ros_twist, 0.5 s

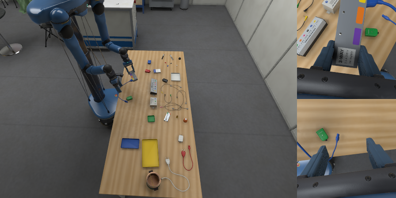R 535 -252 1081, 39 1 -92, 45 -88 18, 80. L 498 17 1030, 57 -35 -74, -68 -71 -18, 49. Base. Camera 1190 -1014 2206, -26 54 -80, 90 43 -1

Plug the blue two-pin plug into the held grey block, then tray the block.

right_twist: {linear: {x: 0.000, y: 0.000, z: 0.000}, angular: {x: 0.00, y: 0.00, z: 0.00}}
right_gripper: {position: 0.079}
left_twist: {linear: {x: 0.000, y: 0.000, z: 0.000}, angular: {x: 0.00, y: 0.00, z: 0.00}}
left_gripper: {position: 0.040}
cmd_vel: {linear: {x: 0.015, y: -0.028}, angular: {z: -0.004}}
